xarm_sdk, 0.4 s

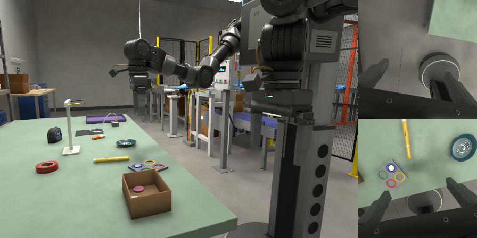R 627 -49 182, 0 0 -100, 0 -100 0, 110. L 421 400 155, 0 0 -100, 0 -100 0, 110. Camera 745 738 293, -32 -93 -18, -95 33 1
right.set_servo_cartesian([626.6, -48.8, 181.9, 180.0, 0.0, 0.1])
right.set_gripper_position(850)
left.set_servo_cartesian([421.3, 400.2, 155.5, 180.0, 0.1, 0.1])
left.set_gripper_position(850)

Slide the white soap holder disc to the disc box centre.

right.set_servo_cartesian([625.9, -49.0, 141.2, 180.0, 0.0, 0.1])
left.set_servo_cartesian([421.5, 400.6, 114.7, 180.0, 0.0, 0.0])
